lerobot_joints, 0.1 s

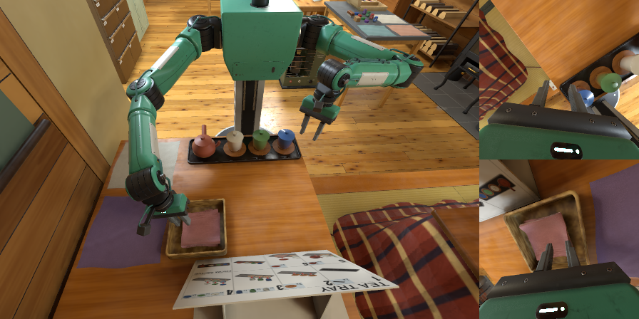R joints 77 31 -74 45 -90 82 -162, 797 -320 72, 6 26 -96, -9 -96 -27, 25. L joints 86 39 -77 109 86 -92 25, 564 125 209, 12 -11 -99, -71 -71 0, 40. Torso joints 532. Base. Camera 1104 -180 725, -64 7 -76, 9 100 2
{"right_j1.pos": 77.0, "right_j2.pos": 30.9, "right_j3.pos": -73.6, "right_j4.pos": 45.4, "right_j5.pos": -90.4, "right_j6.pos": 82.0, "right_j7.pos": -162.3, "right_grip.pos": 23, "left_j1.pos": 86.3, "left_j2.pos": 38.7, "left_j3.pos": -77.0, "left_j4.pos": 109.5, "left_j5.pos": 86.3, "left_j6.pos": -92.3, "left_j7.pos": 25.0, "left_grip.pos": 37, "t1.pos": 532.1, "forward.pos": 0.0, "left.pos": 0.0, "turn_left.pos": 0.0}

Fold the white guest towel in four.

{"right_j1.pos": 78.9, "right_j2.pos": 31.0, "right_j3.pos": -75.4, "right_j4.pos": 48.6, "right_j5.pos": -92.8, "right_j6.pos": 83.3, "right_j7.pos": -154.7, "right_grip.pos": 28, "left_j1.pos": 86.3, "left_j2.pos": 38.7, "left_j3.pos": -77.0, "left_j4.pos": 109.5, "left_j5.pos": 86.3, "left_j6.pos": -92.3, "left_j7.pos": 25.0, "left_grip.pos": 37, "t1.pos": 532.1, "forward.pos": 0.0, "left.pos": 0.0, "turn_left.pos": 0.0}
